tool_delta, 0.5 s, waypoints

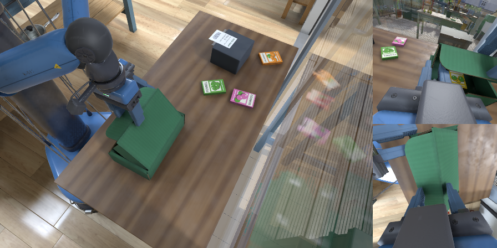R -130 511 305, 12 99 -7, 87 -14 -47, 51. L -96 557 406, 88 22 -42, -42 -5 -90, 18. Base. Camera 668, 2 88 48, 100 -3 0

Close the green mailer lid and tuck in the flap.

R500499500499500500500 L505465491490463528500 B500500500
